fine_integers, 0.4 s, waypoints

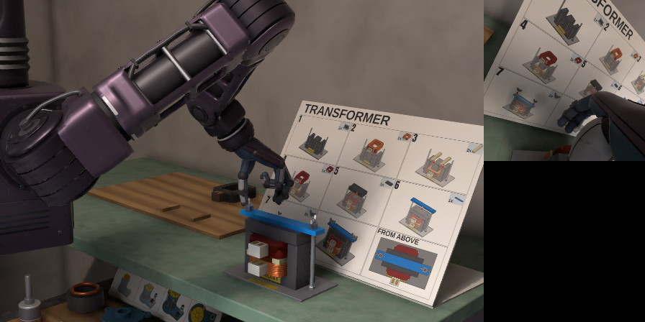R 475 6 122, 0 0 -100, 97 -25 0, 46, tips 11 6 104, 20 65 105, 5 65 105, -9 34 56, -18 33 50. Base. Camera -156 -1007 454, 49 84 -22, 87 -50 1
47535,594,12201,24816,19252,69,4622,1062,599,10434,1970,6450,10530,513,6511,10476,-872,3351,5579,-1827,3292,4964,0,0,0

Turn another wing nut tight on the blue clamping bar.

48535,-267,13058,24824,19226,124,3592,1583,1686,10447,1938,6509,10543,513,6502,10477,-878,3391,5537,-1789,3300,4894,5,-11,-1
